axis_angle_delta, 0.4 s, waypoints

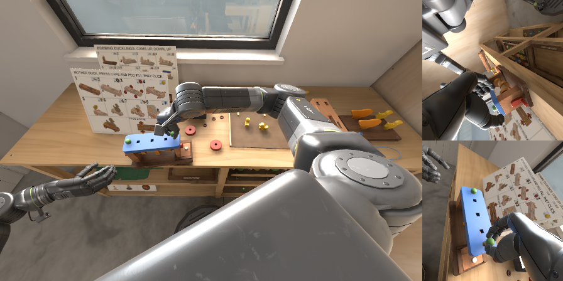R 418 -50 164, -1 0 -100, 87 49 -1, 12, tips 15 32 124, 24 59 125, 7 60 125, -10 43 56, -22 42 51. L 415 222 113, 70 -65 -31, 70 71 10, 59, tips 15 -10 124, 22 -84 125, 4 -84 125, -12 -85 122, -27 -86 109. Base. Head -27 55. Camera 64 -31 603, 49 -26 -83, -46 -89 1

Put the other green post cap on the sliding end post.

right position: 0.1 -0.1 -0.2; rotation: 0.88 -0.48 0.01 0.5; gripper: 0.0; thumb: 0.1 1.3 -0.4; index: -0.1 -0.7 -0.2; middle: -0.1 -0.6 -0.3; ring: 0.0 0.0 0.0; little: 0.0 0.0 0.0
left position: 0.0 0.0 0.0; rotation: 0.83 -0.56 0.00 0.1; gripper: 5.9; thumb: 0.0 -0.1 0.1; index: 0.0 0.1 0.0; middle: 0.0 0.0 0.0; ring: 0.0 0.0 0.0; little: 0.0 0.0 0.0
base: 0.0 0.0 0.0
head: -0.1 0.0
